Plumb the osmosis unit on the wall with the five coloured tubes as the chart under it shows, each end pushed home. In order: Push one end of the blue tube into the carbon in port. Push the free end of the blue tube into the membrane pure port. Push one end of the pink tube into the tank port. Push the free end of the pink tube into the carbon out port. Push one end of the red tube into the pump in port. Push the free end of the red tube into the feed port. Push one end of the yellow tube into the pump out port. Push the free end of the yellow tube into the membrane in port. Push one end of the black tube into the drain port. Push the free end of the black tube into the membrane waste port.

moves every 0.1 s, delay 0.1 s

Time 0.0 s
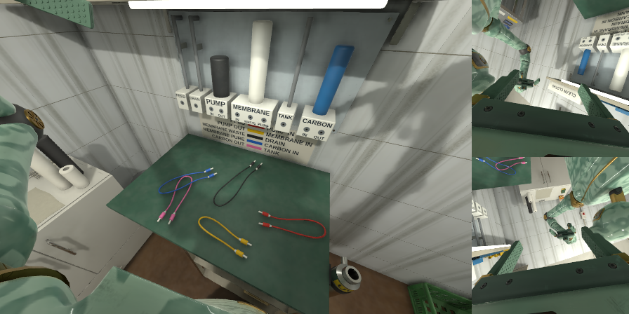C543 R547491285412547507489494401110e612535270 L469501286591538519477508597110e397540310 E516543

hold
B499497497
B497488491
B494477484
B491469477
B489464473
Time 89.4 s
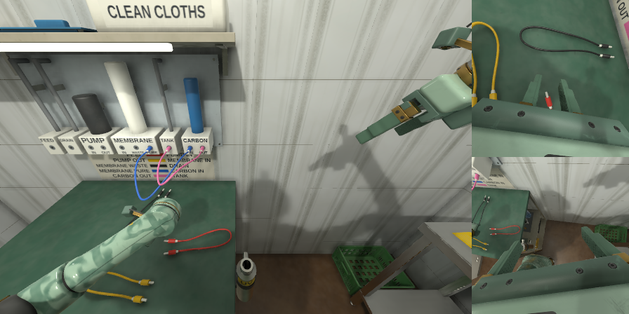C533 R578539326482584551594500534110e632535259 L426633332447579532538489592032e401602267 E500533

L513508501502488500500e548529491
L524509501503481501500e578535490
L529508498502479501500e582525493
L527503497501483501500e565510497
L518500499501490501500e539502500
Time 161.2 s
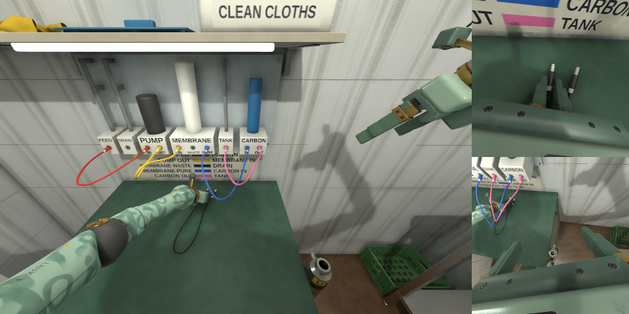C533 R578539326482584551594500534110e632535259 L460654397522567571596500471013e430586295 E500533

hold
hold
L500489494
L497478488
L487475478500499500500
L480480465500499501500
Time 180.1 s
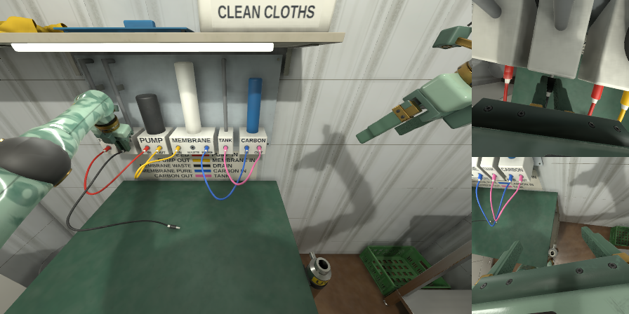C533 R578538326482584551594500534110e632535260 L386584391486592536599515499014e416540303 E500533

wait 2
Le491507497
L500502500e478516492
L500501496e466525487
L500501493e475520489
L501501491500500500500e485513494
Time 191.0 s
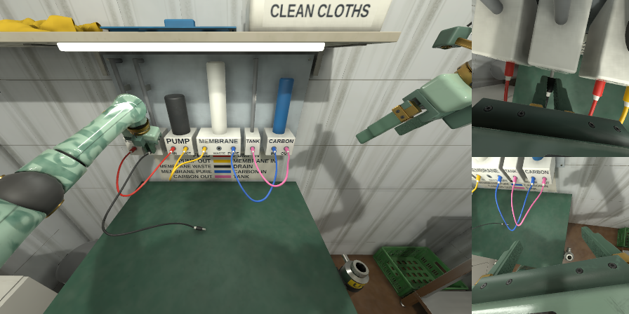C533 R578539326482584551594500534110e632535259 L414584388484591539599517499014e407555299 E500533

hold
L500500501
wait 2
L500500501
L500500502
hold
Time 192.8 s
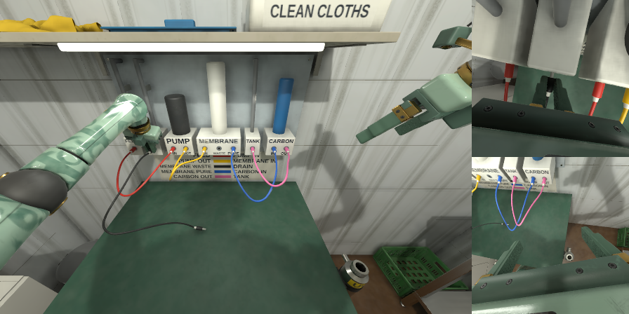C533 R578538326482584551594500534110e632535259 L414584389484591538599517499014e409555300 E500533

hold
L500500503499500500500
hold
hold
L500501503500500499500
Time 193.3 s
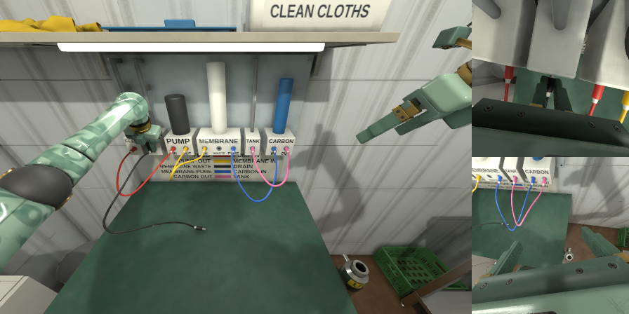C533 R578538326482584551594500534110e632535259 L414584390485592536599517499014e411553301 E500533

hold
L500501504500500500500
L500501505499500500500
hold
L500501504
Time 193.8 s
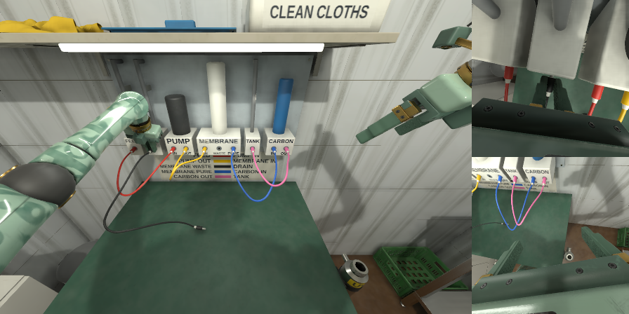C533 R578538326482584551594500534110e632535260 L414584390485593534599516499014e413552302 E500533

hold
L500501503
hold
hold
L500501502
hold
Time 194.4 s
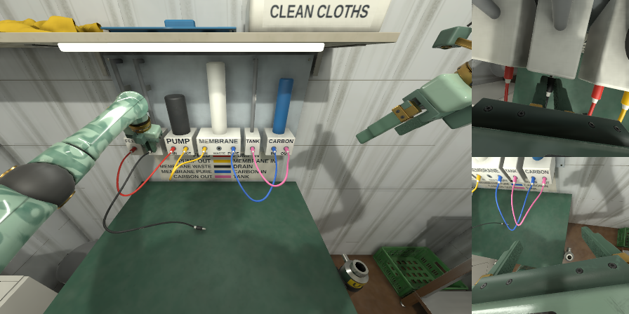C533 R578538326482584551594500534110e632535260 L414584390485593534599516499014e412552302 E500533

hold
hold
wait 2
L500501503500500500500
L500500501
hold
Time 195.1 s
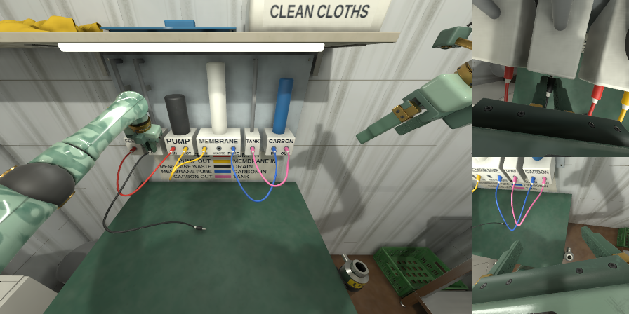C533 R578538326482584551594500534110e632535259 L414584390485593534599516499014e412552302 E500533

hold
hold
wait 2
L500500502
L500501503
L500501505501500500500
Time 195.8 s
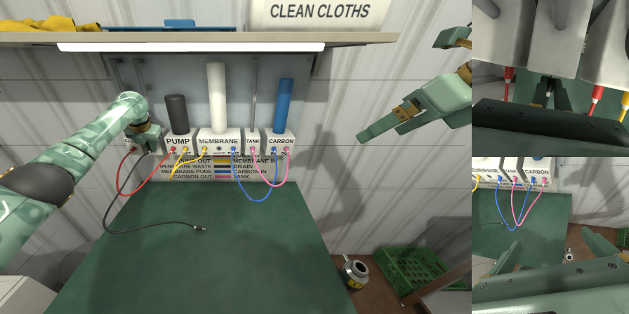C533 R578538326482584551594500534110e632535259 L414584390485593534599516499014e412552302 E500533

L500501507
L499501510
L499502512502500500500
L499502515
L499502516503500500500
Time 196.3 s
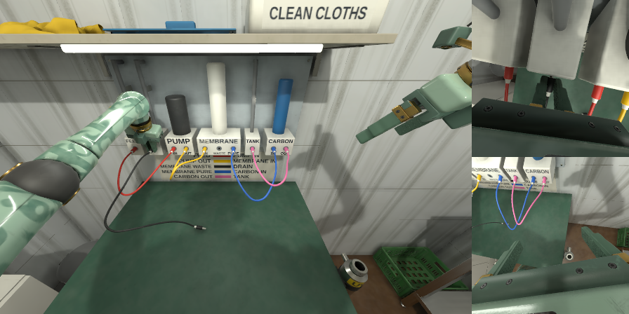C533 R578538326482584551594500534110e632535261 L414584391485593534599516498014e415551304 E500533

L500502515
L499502504500500500500
hold
hold
hold
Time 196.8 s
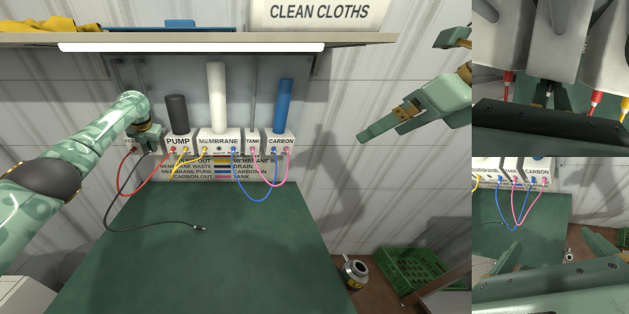C533 R578538326482584551594500534110e632535260 L414584391485593533599516499014e416551303 E500533

hold
hold
L500502501500501500500
L500502497
hold
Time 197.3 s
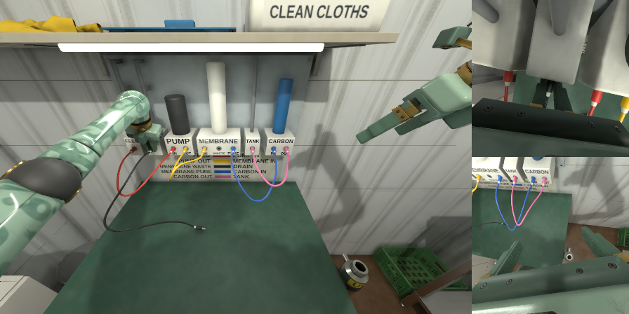C533 R578538326482584551594500534110e632535260 L414584391485593533599516499014e415551303 E500533

L500501497
hold
hold
L500499499500500500500
hold
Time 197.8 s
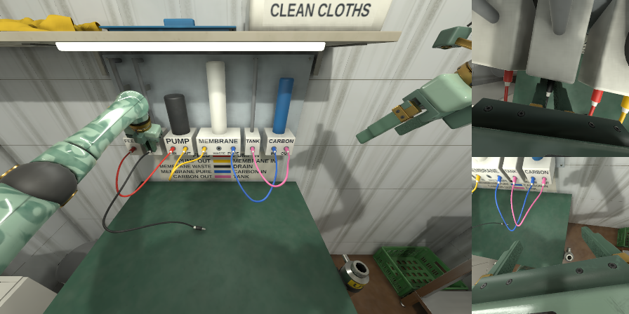C533 R578539325482584551594500534110e632535259 L414584390485593534599516498014e413552301 E500533

hold
hold
L500499498500500500510
L499499498500500500509
hold
hold
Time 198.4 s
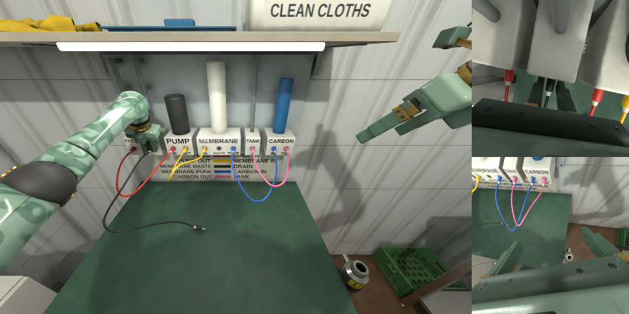C533 R578539326482584551594500534110e632535259 L414584390485593534599517499023e413552302 E500533

hold
L500501497499500500500
L500501493498500500500
L500501494
hold
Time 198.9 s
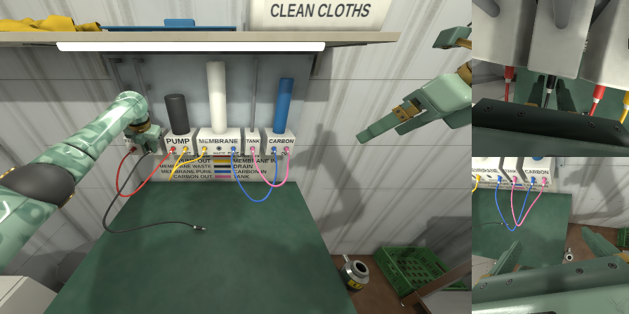C533 R578539326482584551594500534110e632535259 L414585389485593533599516498023e412553301 E500533

L500500499
L500499499500500500478
hold
hold
hold
hold
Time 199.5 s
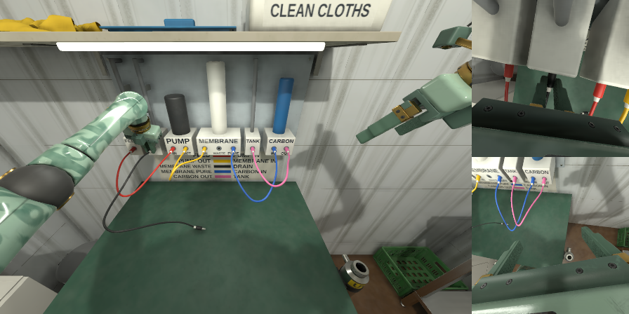C533 R578539326482584551594500534110e632535259 L414585388485593533599516498014e412553301 E500533

hold
L500500500
L500500502
L500500503
L499500506501500500500
L499501508
L499501510502500500500
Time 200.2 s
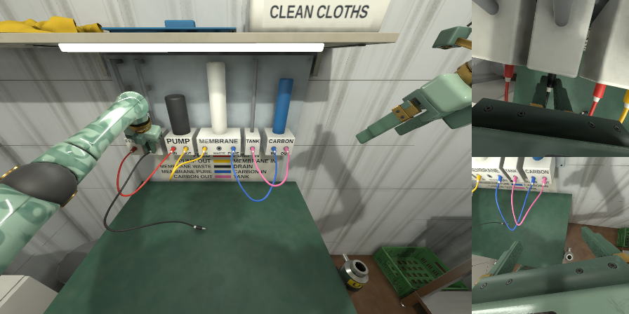C533 R578538326482584551594500534110e632535260 L414585389485594532599516498013e413552303 E500533

L499501513
L499501514503500500500
L499502516
L499502519
L499504505499500500500
